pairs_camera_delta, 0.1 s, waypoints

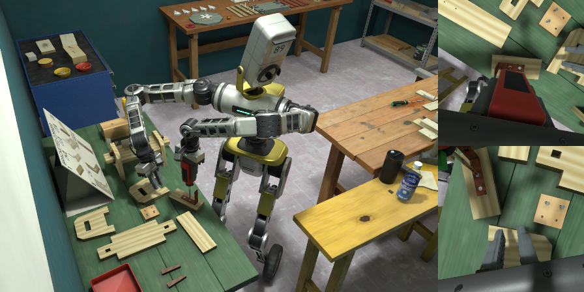R -249 155 1531, 25 85 47, -52 53 -67, 20. L -117 108 1463, -7 82 57, -77 -41 49, 42. Base. Camera 1988, 1 -78 -63

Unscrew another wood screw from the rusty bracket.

R: position x=-1 y=+1 z=-1 rotation rx=+0.1 ry=+0.1 rz=-0.1 | L: position x=+0 y=+15 z=+10 rotation rx=+0.3 ry=-0.2 rz=-0.6 grip=-10 | base forward=+0 left=+0 turn_left=+0.0
